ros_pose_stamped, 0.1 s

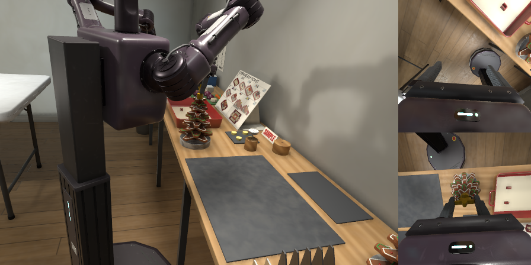R 435 40 268, -15 8 -98, 45 89 0, 46. L 384 403 255, 0 0 -100, 5 -100 0, 110. Base. Camera -368 -758 555, 66 64 -40, 72 -68 10
right_pose: {position: {x: 0.4348, y: 0.0404, z: 0.2678}, orientation: {x: -0.232, y: -0.969, z: -0.020, w: 0.084}}
right_gripper: {position: 0.0463}
left_pose: {position: {x: 0.3841, y: 0.4034, z: 0.2547}, orientation: {x: -1.000, y: -0.023, z: 0.001, w: 0.000}}
left_gripper: {position: 0.1100}
base: {forward: 0.0000, left: 0.0000, turn_left: 0.000}

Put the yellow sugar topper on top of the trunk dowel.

right_pose: {position: {x: 0.4348, y: 0.0404, z: 0.2681}, orientation: {x: -0.231, y: -0.969, z: -0.021, w: 0.084}}
right_gripper: {position: 0.0603}
left_pose: {position: {x: 0.3839, y: 0.4034, z: 0.2547}, orientation: {x: -1.000, y: -0.023, z: 0.001, w: 0.001}}
base: {forward: -0.0001, left: -0.0002, turn_left: 0.000}
